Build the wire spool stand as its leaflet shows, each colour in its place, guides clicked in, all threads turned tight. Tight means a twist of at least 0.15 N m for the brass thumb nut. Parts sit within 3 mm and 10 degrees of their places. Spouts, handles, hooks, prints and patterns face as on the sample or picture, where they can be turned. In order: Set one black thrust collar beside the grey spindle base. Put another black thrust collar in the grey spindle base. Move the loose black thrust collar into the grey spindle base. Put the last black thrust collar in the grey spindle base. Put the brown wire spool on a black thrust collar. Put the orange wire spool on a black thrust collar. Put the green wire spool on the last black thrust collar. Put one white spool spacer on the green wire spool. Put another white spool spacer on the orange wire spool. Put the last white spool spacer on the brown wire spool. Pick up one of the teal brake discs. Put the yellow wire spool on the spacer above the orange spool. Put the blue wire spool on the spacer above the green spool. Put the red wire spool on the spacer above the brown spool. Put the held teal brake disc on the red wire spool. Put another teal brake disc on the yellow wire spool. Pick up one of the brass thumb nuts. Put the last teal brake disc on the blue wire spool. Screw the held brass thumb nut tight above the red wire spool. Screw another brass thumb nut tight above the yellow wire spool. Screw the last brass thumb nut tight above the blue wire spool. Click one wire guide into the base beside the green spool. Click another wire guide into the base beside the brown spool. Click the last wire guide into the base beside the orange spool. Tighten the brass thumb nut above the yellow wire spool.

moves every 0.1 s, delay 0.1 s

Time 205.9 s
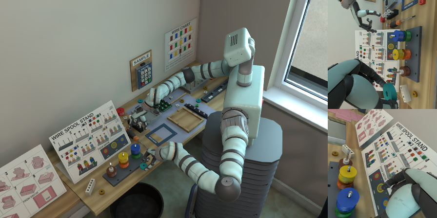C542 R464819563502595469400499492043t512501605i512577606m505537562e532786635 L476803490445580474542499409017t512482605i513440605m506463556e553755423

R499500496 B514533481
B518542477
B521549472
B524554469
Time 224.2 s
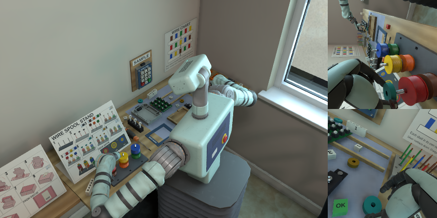C542 R556856669476595482438499578030t513510605i513568606m505537563e613796597 L433829517454580539434500425018t513481604i513440606m506463555e443783412

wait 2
R501498499
hold
R500500499t500502500i500498500
R499503499t500507499i500494499m500500498 L500500500
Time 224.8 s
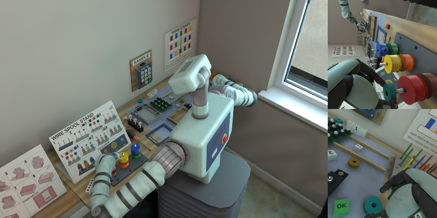C542 R556856669476595482438499578029t513511605i513568606m505537563e613796597 L432829516454580539434500425018t513481604i513440606m506463555e443783411

R500505500t500502500i500499500m500500499 L500503500
R500505500t500499500 L500505499
R500504499t500504500i500495500m500500501 L501506499
R500502499t500504500i500495500 L501507499
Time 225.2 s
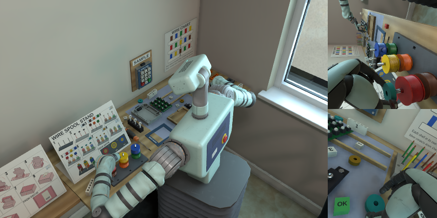C542 R556859669476595481438499578025t513514604i513565606m505537562e611797597 L432832517454580539434500425018t513481604i513440606m506463555e444784412

R501500499t500504500i500494500 L501508499
R501499499t500504500i500494500 L501509499
Ri500494500 L500507499t500497500i500503500
Rt500502500i501496499 L500503499t501500500i500499500
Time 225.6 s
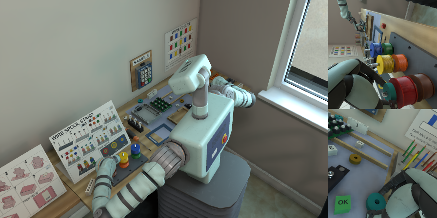C542 R556859669476595482438499578019t513516605i513560606m505537562e611798597 L432836516454580540434500425018t512482604i513440606m506463555e444786412

Rt500507499i501493498m500500498 L501500499t500501500
Rt500511498i501489497m500500497 Lt500502500i500499500
Ri501490498 Lt500502500i500498500
Rt500513498i501490498m500500497 Lt500503500i500497500
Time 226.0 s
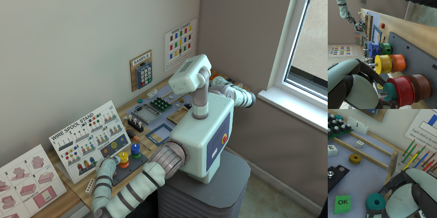C542 R556859669476595481438500578018t513517604i513558605m505537560e611798597 L432836516454580539434500425021t513484605i513438606m506463555e445787412

Rt500512498 Lt500505500i500495500m500501503
Rm500500497 Lt500504500m500501504
Lm500500505
R500497499 L500497499m500500504
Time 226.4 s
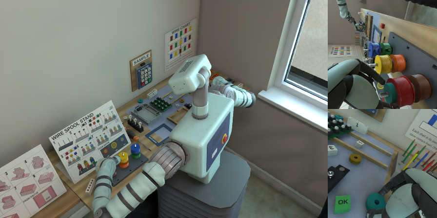C542 R556859669476595481438500578018t513517605i513558605m505537557e611798597 L432836516454580539434500425027t512488605i513433606m506463559e445787412

R500492499m500500498 L500491499m500500503
R499483498t500509498i501492498m500500498 L500484498500500499500t500499500i500501500
R495472493500499500500t500505499i500495499m500500498 L499478496499499498500
R489466485 L498478493497497496500
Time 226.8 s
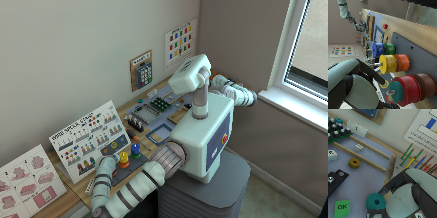C542 R555853668476595481438500578018t513517604i512559605m505537554e615793597 L432830516455581539435500424026t512487605i513434606m506463562e443782411

R480471474500498501500t500507499i501493499m500501500 L495488488495495493500
R473479465500497501500t500509499 L492499484493494491500
R469485460499497500500t501510498i502491498 L490506482491493488500
R466490458499497500500t501510498i502490498m500500499 L489510480491492487500
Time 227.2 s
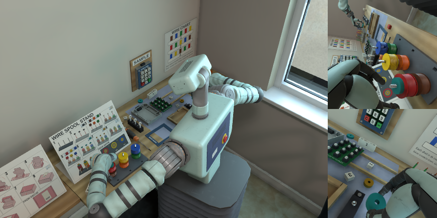C542 R544843654477595481435500576018t513518605i513559606m505538554e620787595 L429829509464590526442500419026t512487605i513434606m506463562e441775410

R466492458499496501500t500511497i501489497e500507495 L489512479491491487500
R467492458500496501500t500511498e497512495 L490513479491491486500
R467492458500497500500i501489497e494513497 L490512480492491486500
R467492458499497500500e490515499 L490513480493492487500
